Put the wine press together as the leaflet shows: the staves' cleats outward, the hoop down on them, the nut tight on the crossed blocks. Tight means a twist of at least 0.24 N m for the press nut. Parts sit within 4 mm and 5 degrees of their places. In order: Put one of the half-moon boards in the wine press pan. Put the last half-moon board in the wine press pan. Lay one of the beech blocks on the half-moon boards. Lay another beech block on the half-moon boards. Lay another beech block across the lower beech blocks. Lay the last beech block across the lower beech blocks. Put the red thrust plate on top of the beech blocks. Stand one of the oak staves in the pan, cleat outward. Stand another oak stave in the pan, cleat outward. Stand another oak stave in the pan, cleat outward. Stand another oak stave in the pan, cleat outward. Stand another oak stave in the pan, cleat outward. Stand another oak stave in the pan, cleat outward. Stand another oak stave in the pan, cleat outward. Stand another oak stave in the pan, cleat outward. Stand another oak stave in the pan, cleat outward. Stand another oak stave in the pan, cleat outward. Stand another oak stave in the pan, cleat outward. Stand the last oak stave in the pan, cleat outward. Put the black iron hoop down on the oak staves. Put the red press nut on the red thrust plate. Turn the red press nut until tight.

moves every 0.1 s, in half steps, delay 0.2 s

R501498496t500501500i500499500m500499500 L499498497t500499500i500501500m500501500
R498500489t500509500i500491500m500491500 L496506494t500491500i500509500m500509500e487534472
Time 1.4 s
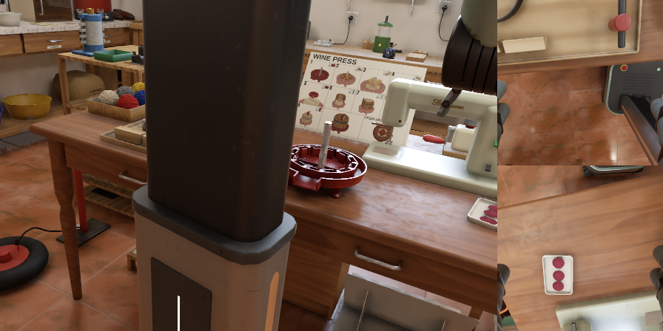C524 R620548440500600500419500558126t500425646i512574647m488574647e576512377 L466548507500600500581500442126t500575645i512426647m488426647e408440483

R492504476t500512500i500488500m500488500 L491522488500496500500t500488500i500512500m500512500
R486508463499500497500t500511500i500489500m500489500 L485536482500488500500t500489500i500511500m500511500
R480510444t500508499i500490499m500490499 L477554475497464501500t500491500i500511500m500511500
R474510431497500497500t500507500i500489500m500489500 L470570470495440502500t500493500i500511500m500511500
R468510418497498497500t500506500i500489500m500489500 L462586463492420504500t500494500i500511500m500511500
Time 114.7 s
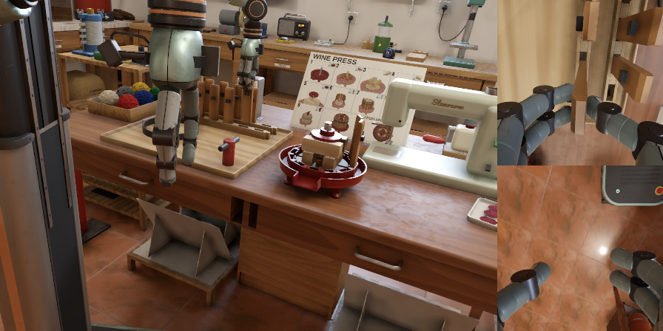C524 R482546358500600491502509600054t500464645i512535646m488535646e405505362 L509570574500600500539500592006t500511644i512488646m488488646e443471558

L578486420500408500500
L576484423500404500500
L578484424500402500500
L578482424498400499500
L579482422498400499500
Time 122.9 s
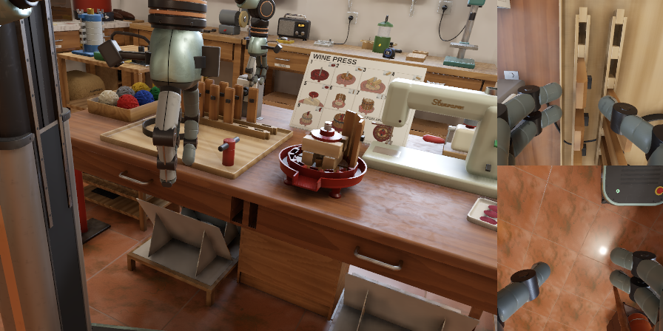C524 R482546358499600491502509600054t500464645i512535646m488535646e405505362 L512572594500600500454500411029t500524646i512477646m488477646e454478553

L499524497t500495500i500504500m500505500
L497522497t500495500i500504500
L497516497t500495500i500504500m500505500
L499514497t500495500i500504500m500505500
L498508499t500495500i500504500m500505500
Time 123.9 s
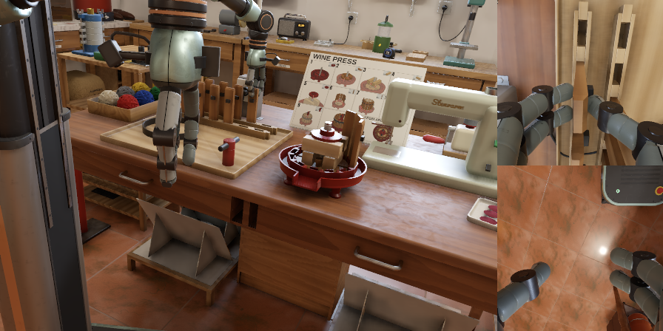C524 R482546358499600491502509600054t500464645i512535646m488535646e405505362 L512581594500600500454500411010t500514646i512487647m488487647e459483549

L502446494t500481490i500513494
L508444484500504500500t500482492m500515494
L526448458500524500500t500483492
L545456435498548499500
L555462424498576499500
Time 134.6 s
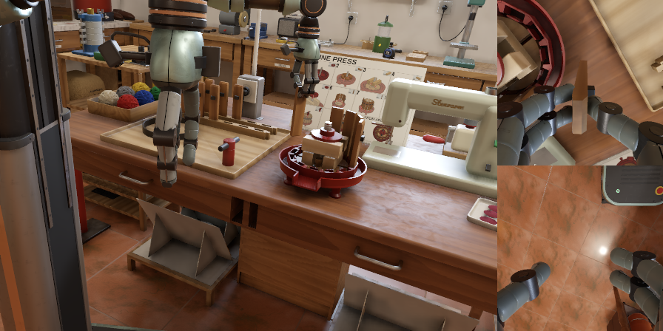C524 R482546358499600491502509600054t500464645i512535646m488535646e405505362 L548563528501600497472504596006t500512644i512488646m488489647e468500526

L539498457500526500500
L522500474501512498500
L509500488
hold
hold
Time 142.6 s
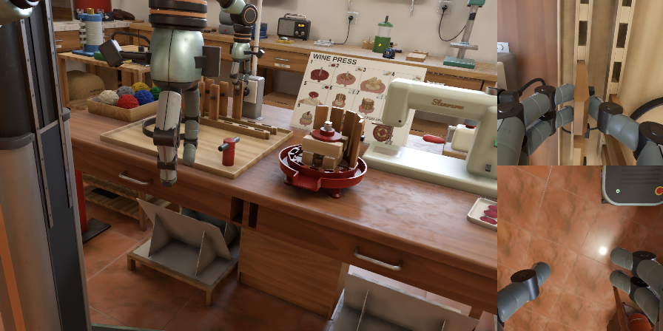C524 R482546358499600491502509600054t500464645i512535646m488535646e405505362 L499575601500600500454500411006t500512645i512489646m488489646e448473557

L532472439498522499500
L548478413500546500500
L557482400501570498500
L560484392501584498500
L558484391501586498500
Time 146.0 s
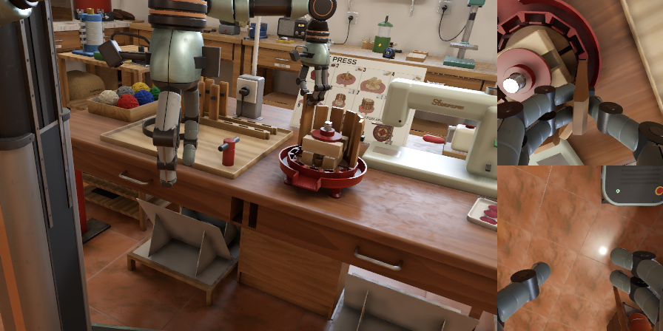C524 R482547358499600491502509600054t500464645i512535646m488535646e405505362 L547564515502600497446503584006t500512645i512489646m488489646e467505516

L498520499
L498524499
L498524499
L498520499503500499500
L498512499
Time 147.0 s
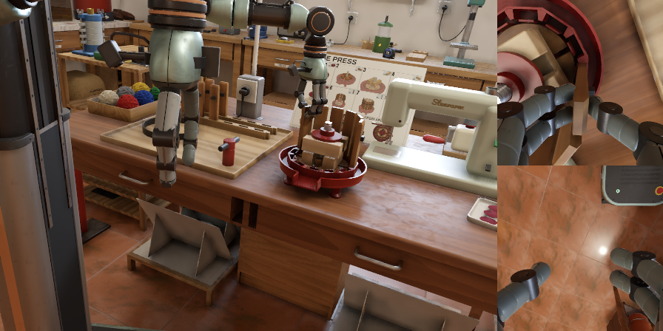C524 R482547358499600491502509600054t500464645i512535646m488535646e405505362 L547573515502600499447502584006t500512645i512489646m488489646e467506514

L498478499t500501500i500499500m500499500
L497460501t500502500i500498500m500498500
L496444505t500503500i500497500m500497500
L491442512t500504500i500496500m500496500
L480458531t500510500i500490500m500489500
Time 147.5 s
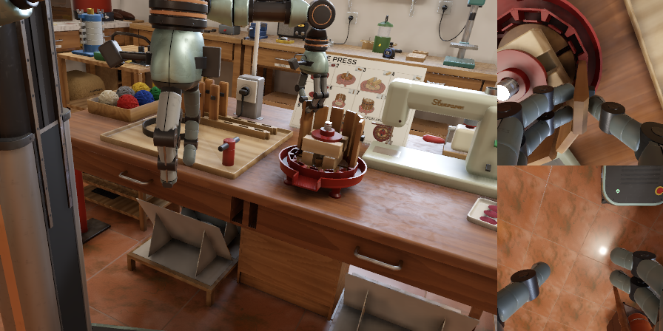C524 R482547358499600491502509600054t500464645i512535646m488535646e405505362 L547566515502600499447502584011t500515645i512487646m488487646e466505516

L468484554i500490500
L455508577
L443520594
L435524598
L429524602500502500500
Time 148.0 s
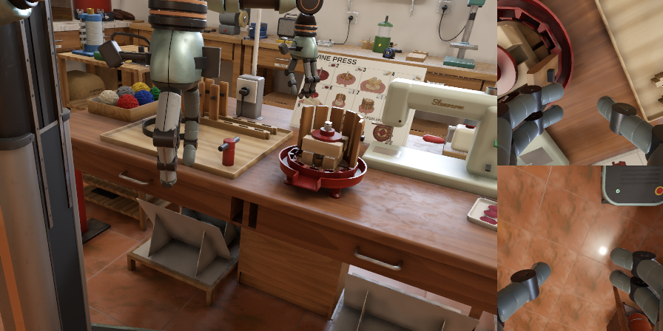C524 R482547358499600491502509600054t500464645i512535646m488535646e405505362 L538563531502600499447502584031t500525645i512476646m488476647e458498533

L429520598500516500500
L427516597500532500500
L425514596500548500500
L423512596500558500500
L421508595502564501500
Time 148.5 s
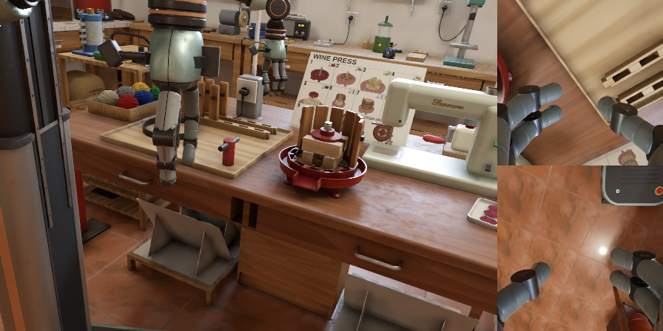C524 R482546358499600491502509600054t500464645i512535646m488535646e405505362 L519569558501600498466502594032t500525645i512476646m488476647e445480553

L419504596502566501500
L418500592502564501500
L414498590502564501500
L414496580503558499500
L415494569503550499500
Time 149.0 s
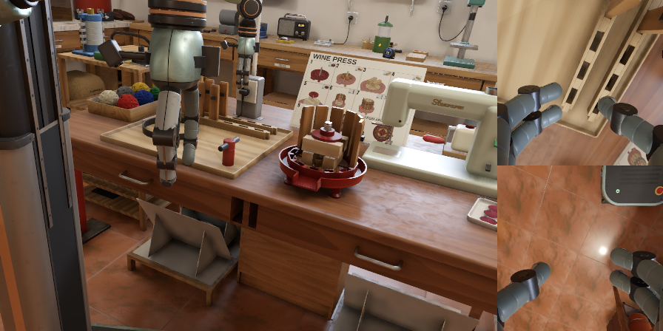C524 R482546358499600491502509600054t500464645i512535646m488535646e405505362 L498570584500600499523501597032t500525645i512476646m488476647e441460563

L424496547502530501500
L436502524500512500500
L454506503
L471506492
L487504489
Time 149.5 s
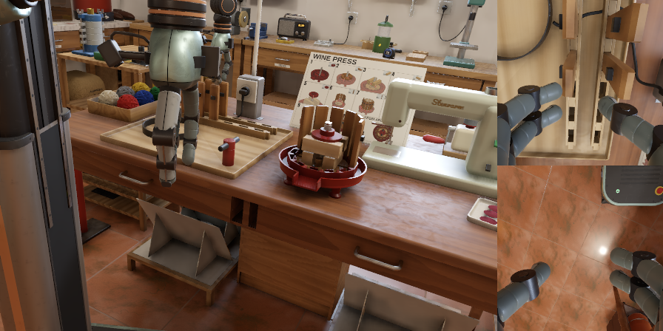C524 R482546358499600491502509600054t500464645i512535646m488535646e405505362 L480571596501600500546500589032t500525645i512476646m488476647e442449566

L496500494
hold
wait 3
L499496496
hold
hold
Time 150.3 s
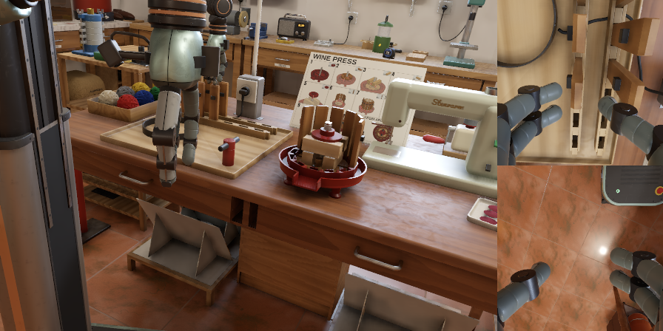C524 R482546358499600491502509600054t500464645i512535646m488535646e405505362 L478572594500600500546500589032t500525645i512476646m488476647e442448566

hold
L499506497t500496500i500505500m500505500
L497516497
L497522497501500503500m500505500
L497522497t500496500i500505500m500505500
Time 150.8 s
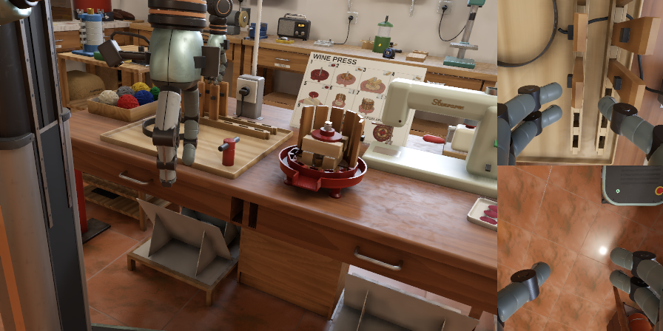C524 R482546358499600491502509600054t500464645i512535646m488535646e405505362 L478573594500600499546500589029t500524645i512477646m488478647e439452565

L499522496t500496500i500505500m500505500
L499520497m500505500
L499518497t500496500i500505500m500505500
L499512497t500496500i500505500m500505500
L501506498i500505500m500505500
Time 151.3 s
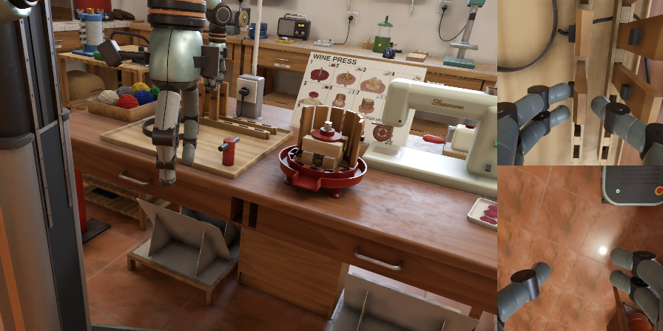C524 R482546358499600491502509600054t500464645i512535646m488535646e405505362 L478579594499600500546501589016t500518645i512484646m488485647e435463561

L499502497t500496501i500504500
L499500497t500498499i500502499m500502499
L498496499t500489495i500508496m500508496
L500480500t500482491i500514494m500514494
L502462501t500480490i500515493m500515493
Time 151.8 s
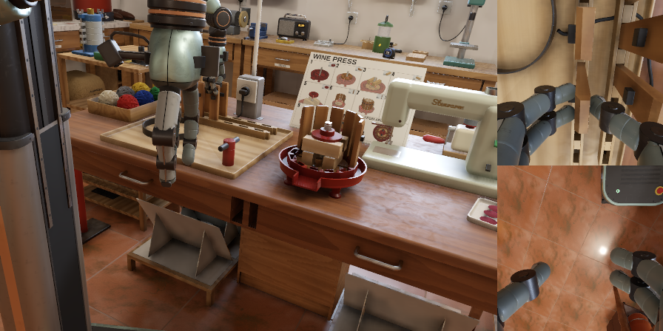C524 R482546358500600491502509600054t500464645i512535646m488535646e405505362 L478581594499600500546500589009t500515646i512488647m488489647e435464560

L503452499m500515493
L508454496t500480490i500515493m500516493
L531470490498500499500
L558480480496500501500
L577482458490496503500
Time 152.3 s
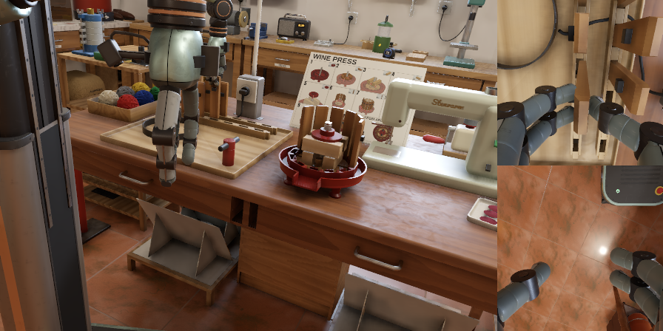C524 R482546358500600491502509600054t500464645i512535646m488535646e405505362 L479572594499600500546500589006t500513644i512490646m488490646e442449566

L586478433483492505500
L584472415478486507500
L576470406473480509500
L572470400470476513500
L566470400469474516500
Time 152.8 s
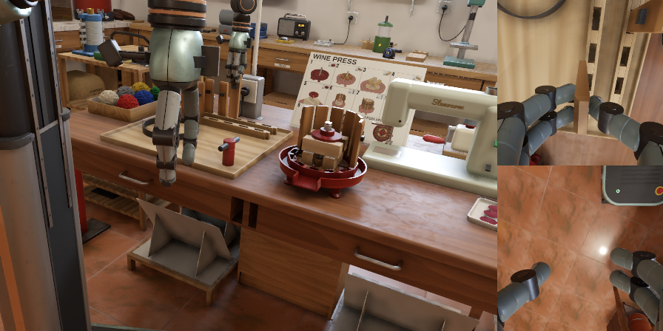C524 R482546358499600491502509600054t500464645i512535646m488535646e405505362 L500566578495599486539515591006t500513644i512490646m488490646e444462562

L560468398469474516500
L559468394472474518500
L558468393479474518500
L556468391483474517500
L554470390490474516500
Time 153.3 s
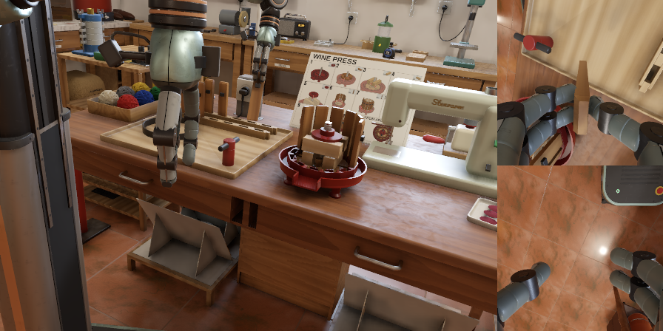C524 R482546358499600491502509600054t500464645i512535646m488535646e405505362 L517558550487590458512543589006t500513644i512490646m488490646e454480552

L554470390500474513500
L555470388509474510500
L554472390514474507500
L557474389521474506500
L560476388526472503500
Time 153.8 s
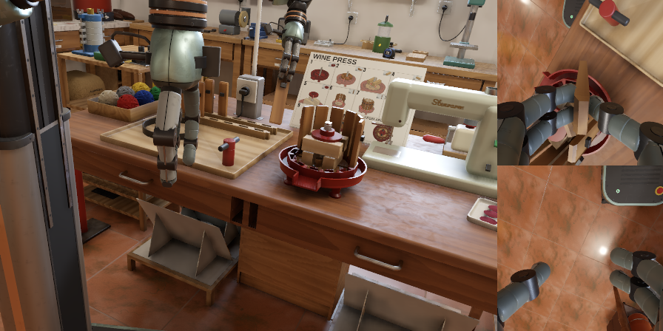C524 R482546358499600491502509600054t500464645i512535646m488535646e405505362 L533551520487588454485544589006t500513644i512490646m488490646e462492539

L564480387532472501500
L569484391532472499500
L574494395533472497500
L576506406531472496500
L578526426525476494500
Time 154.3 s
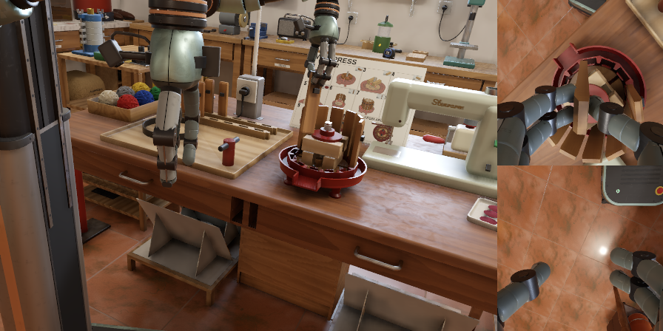C524 R482546358499600491502509600054t500464645i512535646m488535646e405505362 L550546491495597476461520590006t500513644i512490646m488490646e477505505

L573546452519482494500
L550558484512488496500
L529560508508494496500
L510550519
L500532517
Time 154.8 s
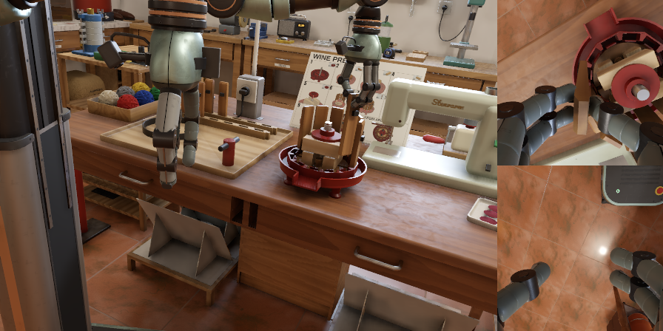C524 R482547357499600491502509600054t500464645i512535646m488535646e404505362 L568557477501600494446506584006t500513644i512490646m488490646e488501486

L497514509501500498500
L496504505
L497500501
hold
hold
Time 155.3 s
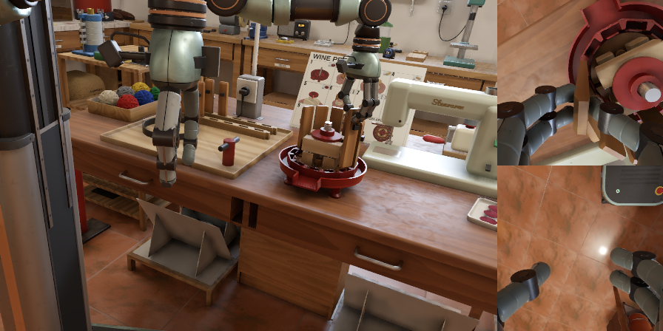C524 R482547358499600491502509600054t500464645i512535646m488535646e404505362 L569563480502600495446505584006t500513644i512490646m488490646e489501487

hold
L497498501
L497498503
hold
hold
hold
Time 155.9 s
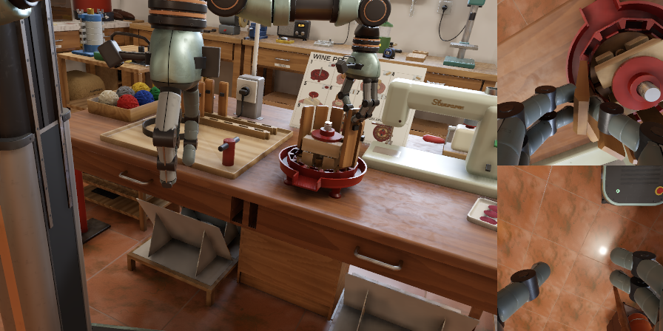C524 R482547358499600491502509600054t500464645i512535646m488535646e404505362 L569563480502600495446505584006t500513644i512490646m488490646e488501487

L500502500504498501500
L503504499
L501506498503500499500
L500508500
L497512501
L497514501
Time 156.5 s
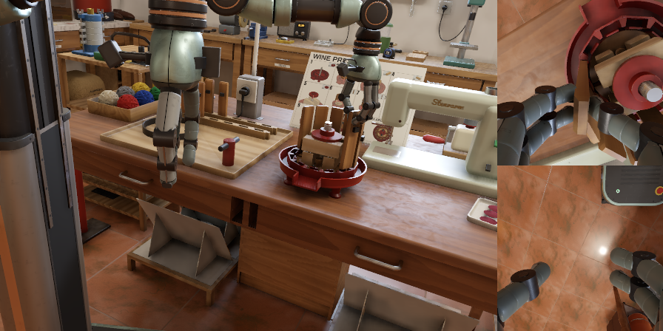C524 R482547357499600491502509600054t500464645i512535646m488535646e405505362 L570565480502600497446503584006t500513644i512490646m488490646e489501486

L497518501
L498524499
L500524500
L498522499
L497512501
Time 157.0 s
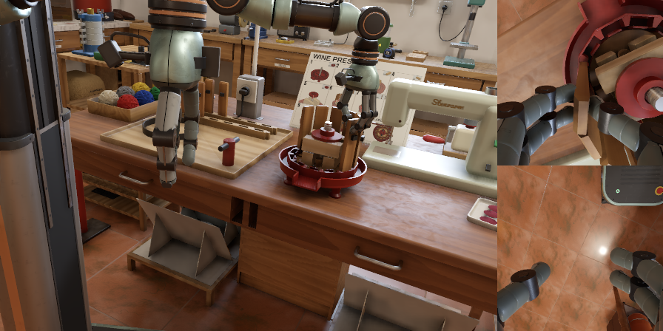C524 R482547358499600491502509600054t500464645i512535646m488535646e404505362 L570571480502600497446503584006t500513644i512490646m488490646e490501486

hold
hold
hold
Lt500485493i500511496m500512495
L498494499t500495498i500504499m500504499
L498478499t500501500i500499500m500499500
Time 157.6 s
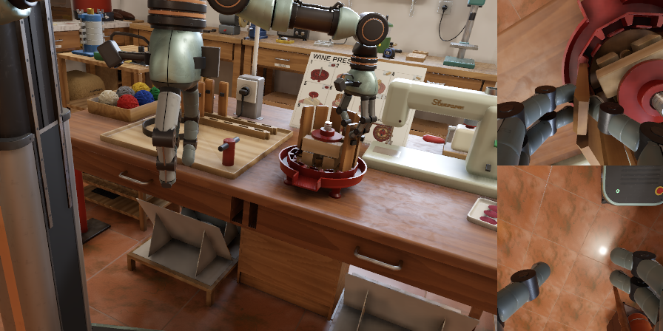C524 R482547358499600491502509600054t500464645i512535646m488535646e405505362 L570573480502600497446504584006t500513644i512490646m488490646e490500486

L497462501t500502500i500498500m500498500
L494454504t500503500i500497500m500497500
L489456513t500504500i500496500m500496500
L474464537t500510500i500489500m500489500
L456474563t500508500m500489500
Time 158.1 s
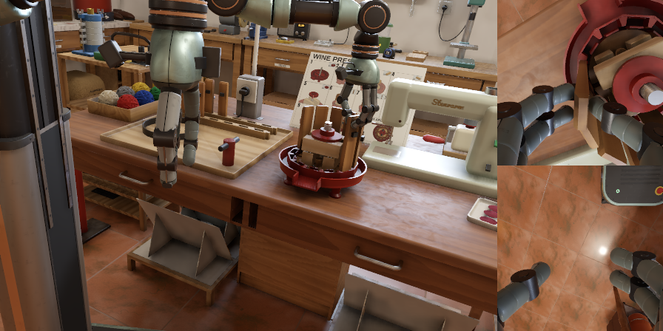C524 R482547358499600491502509600054t500464645i512535646m488535646e404505362 L569564481502600497446504584013t500517645i512486646m488486647e488502487

L440484585499504502500i500492500
L431490598499508502500
L428496606501518503500t500501501
L428498606502526501500
L429500602500532500500
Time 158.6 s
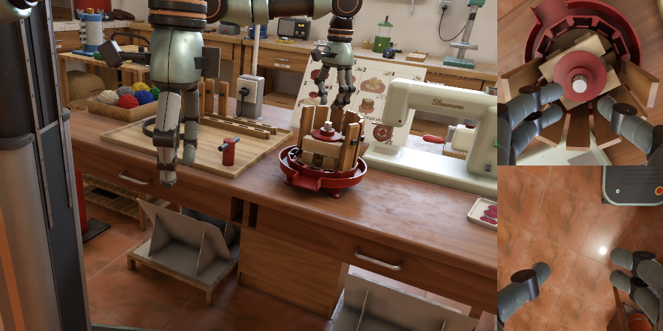C524 R482546358499600491502509600054t500464645i512535646m488535646e404505362 L554560504501600497452503587032t500525645i512476646m488476647e474506507

L429500602500534500500
L428502606502536501500
L430504600502536501500
L427504601501536503500
L427504603500536500500
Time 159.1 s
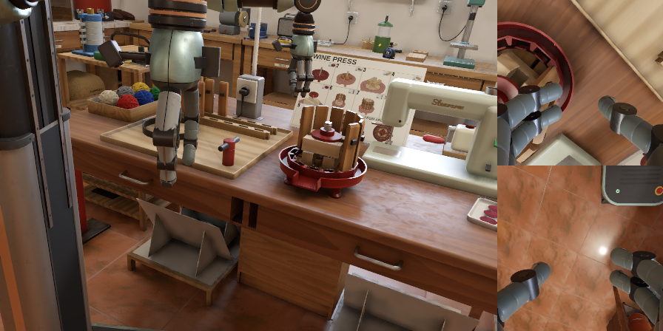C524 R482546358499600491502509600054t500464645i512535646m488535646e405505362 L536561532500600498481502598032t500525646i512476646m488475647e456497535

L430504600500534500500
L427506601502534501500
L427506603502536501500
L428506600500536500500
L430506600500536500500
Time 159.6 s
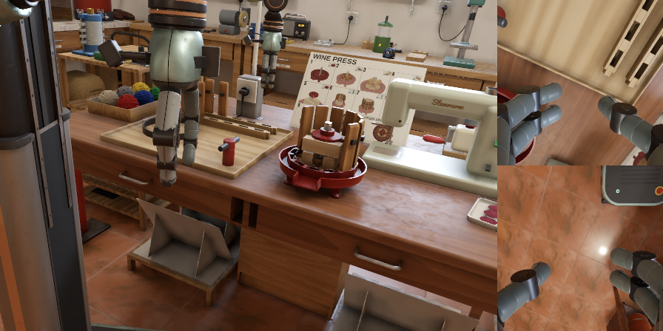C524 R482546358499600491502509600054t500464645i512535646m488535646e405505362 L517563560499600499515501599032t500525646i512476646m488475647e444472558

L427506601503536499500
L427506601503530499500
L428508600500524500500
L429510596500516500500
L433510591
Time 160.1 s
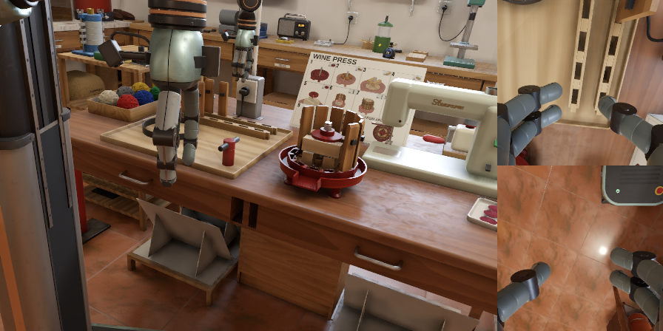C524 R482546358499600491502509600054t500464645i512535646m488535646e405505362 L498566587500600500542500591032t500525646i512476646m488475647e445453565

L443512575
L456512558
L472514537502502501500
L487514519
L495508507
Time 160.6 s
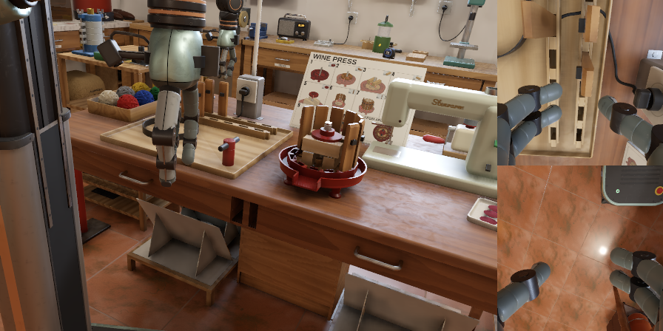C524 R482546358500600491502509600054t500464645i512535646m488535646e405505362 L485569607500600500545500589032t500525646i512476646m488475647e442461563

hold
hold
hold
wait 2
L499496496
hold
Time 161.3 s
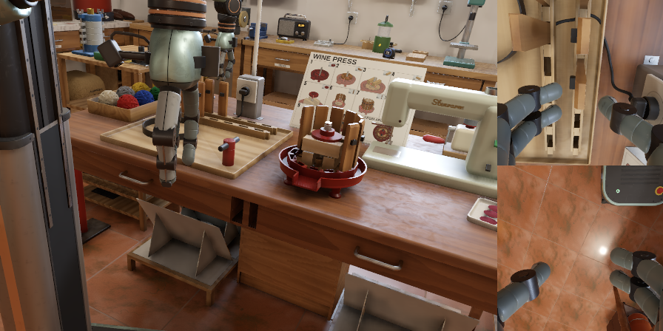C524 R482546358499600491502509600054t500464645i512535646m488535646e405505362 L485571608500600500546500589032t500525646i512476646m488475647e442463562

hold
hold
L501506498t500494500i500505500m500505500
L501518498498500499500
L501524498t500494500m500505500
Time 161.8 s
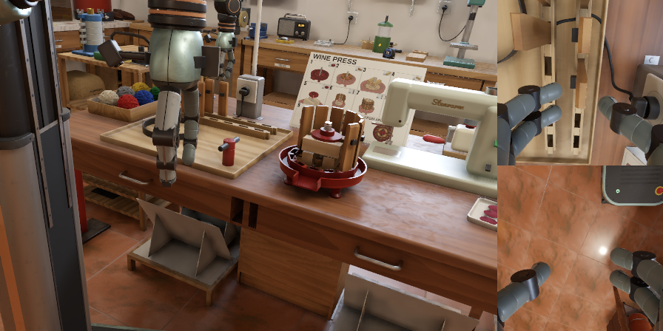C524 R482546358499600491502509600054t500464645i512535646m488535646e405505362 L485571607500600500546500589032t500525646i512476646m488475647e442464561

L501526498t500494500i500505500m500505500
L501524498t500494500i500505500m500505500
L501522498t500494500m500505500
L499518497t500494500i500505500m500505500
L499514497i500505500m500505500
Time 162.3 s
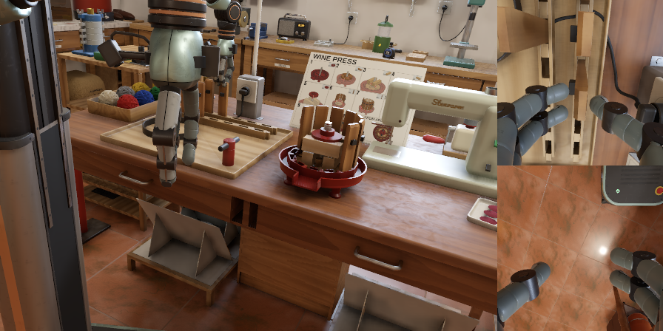C524 R482546358499600491502509600054t500464645i512535646m488535646e405505362 L485578607500600499546501589015t500515646i512483646m488483647e445473557

L499508497t500499500m500505500
L499504497t500495498i500502499m500503499
Lt500487494i500507497m500508497
L498496499t500481491i500511495m500512495
L498478499t500484492m500511495
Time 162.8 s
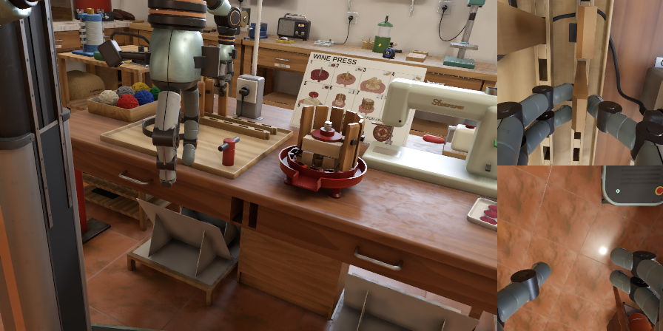C524 R482546358499600491502509600054t500464645i512535646m488535646e405505362 L485581607500600499546501589009t500512646i512487647m488487647e447476555

L500460500m500512495
L501450496t500485493
L504452489
L519462464
L533476438
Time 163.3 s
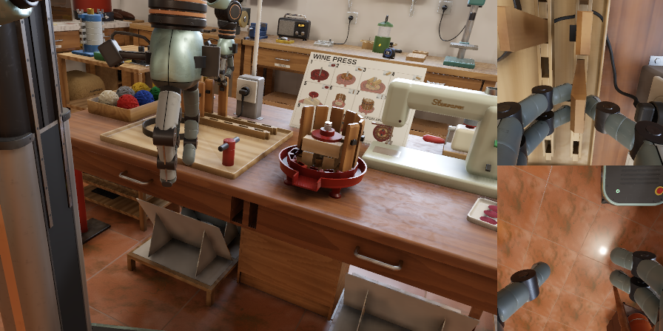C524 R482546358499600491502509600054t500464645i512535646m488535646e405505362 L486573607500600500546500589006t500511645i512487646m488487647e442465561

L541484409498498499500
L546486389498496499500
L548488377497490501500
L545488380497486501500
L544488378498482499500
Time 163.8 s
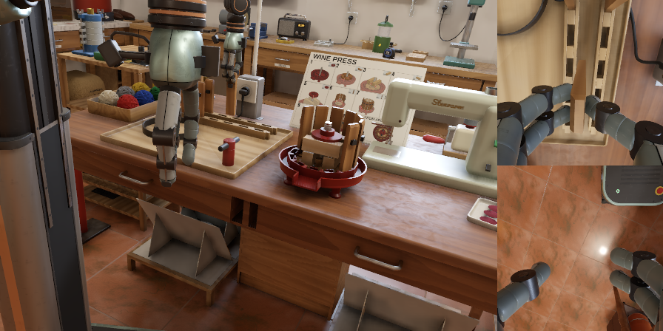C524 R482546358499600491502509600054t500464645i512535646m488535646e405505362 L495568586500600499544500590006t500511645i512487646m488487647e443453565

L541488379498482499500
L543486375497482501500
L542486377497482501500
L543488380498482499500
L544488378498482499500
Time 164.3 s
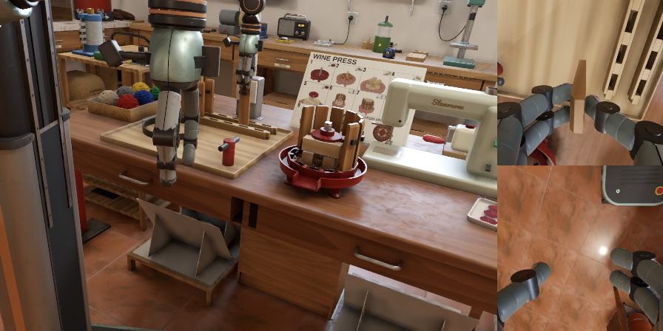C524 R482546358499600491502509600054t500464645i512535646m488535646e405505362 L507565553499600498529502596006t500511645i512487646m488487647e440468559

L544486378499482502500
L546486378499482502500
L550486380498482499500
L552488380498482499500
L555488382500482500500
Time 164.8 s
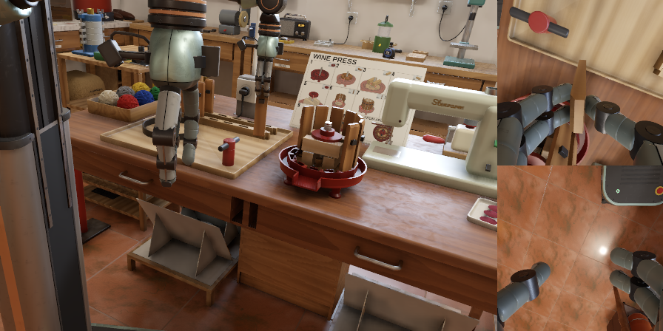C524 R482546358499600491502509600054t500464645i512535646m488535646e405505362 L519562521499600497513504599006t500510645i512487646m488487647e443498534

L560488386500482500500
L568490388498484499500
L573492397498488499500
L581496412500494500500
L588498427
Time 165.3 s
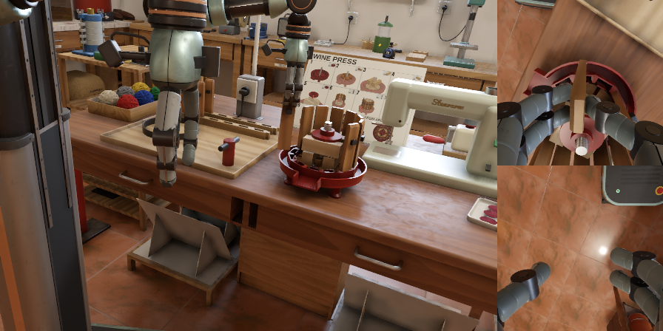C524 R482547358499600491502509600054t500464645i512535646m488535646e405505362 L535560490500600495497505600006t500510645i512487646m488487647e459512497

L583504453
L571506474
L549506494
L530504505
L512502507
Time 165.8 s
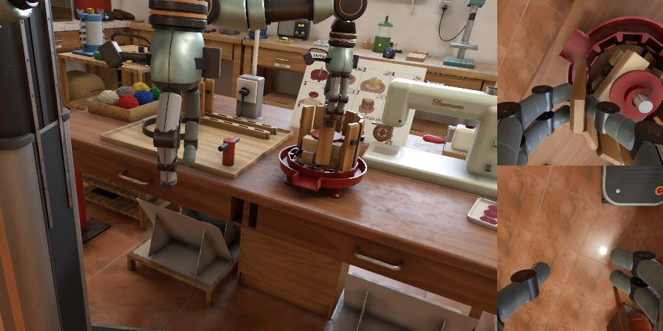C524 R482547357499600491502509600054t500464645i512535646m488535646e405505362 L557561476499600495495504600006t500510645i512487646m488487647e478506484

hold
hold
hold
hold
hold
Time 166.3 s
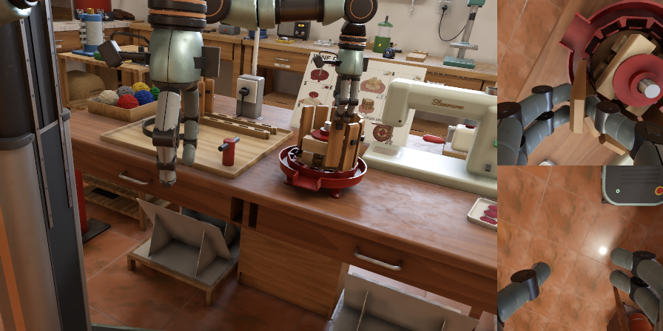C524 R482547358499600491502509600054t500464645i512535646m488535646e404505362 L559562476500600495495505600006t500510645i512487646m488487647e480506485

L497500501
L497500503t500486494
hold
hold
hold
L499502502
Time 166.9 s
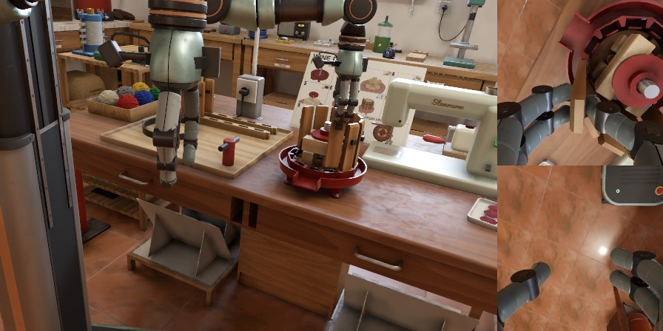C524 R482547358499600491502509600054t500464645i512535646m488535646e405505362 L559562477500600495495505600007t500511645i512487646m488487647e480506485

L501506504502500501500
L499510504
L497512501
L497514501
L498516499
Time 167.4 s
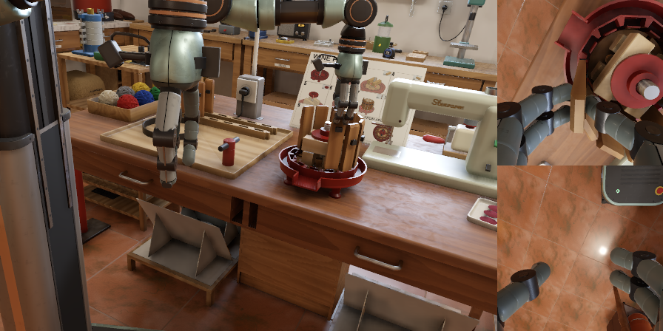C524 R482547358499600491502509600054t500464645i512535646m488535646e405505362 L560565478500600496495504600007t500511645i512487646m488487647e480506485

L498520499
L498524499
L497524501
L497522501
L497512501
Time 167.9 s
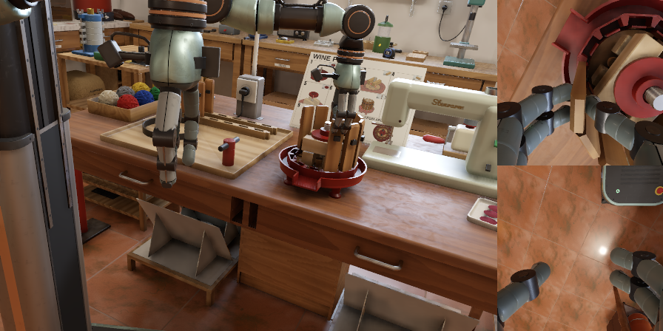C524 R482547358499600491502509600054t500464645i512535646m488535646e405505362 L560571477500600496495504600007t500511645i512487646m488487647e481506485

hold
hold
Lt500490496i500508497m500509496
L498494499t500497499i500503499m500503499
L498476499t500501500i500499500m500499500
L497458501t500502500i500498500m500498500
